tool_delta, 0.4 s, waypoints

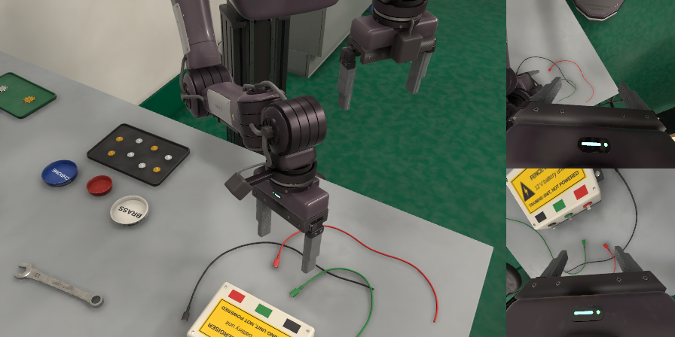R 49 584 433, -2 98 -19, -63 14 76, 90. L 192 415 596, 0 100 0, 94 0 35, 110. Camera 1476, 0 70 72, 100 0 0

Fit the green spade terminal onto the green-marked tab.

R482473541486495499438 L500500500
